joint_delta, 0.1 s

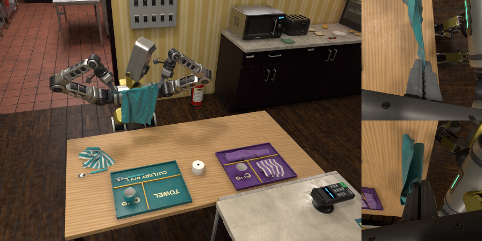R joints 154 53 -94 106 -25 98 141, 239 -146 348, -1 42 -91, -94 -31 -13, 2. L joints 134 49 -68 107 146 -101 155, 238 125 347, 1 -42 -91, -95 29 -15, 2. Torso joints 290. Base. Camera 1707 -229 1178, -77 26 -58, 29 95 4

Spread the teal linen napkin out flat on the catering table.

R521504482504504504591501 L500502504499510491496501 B500500500
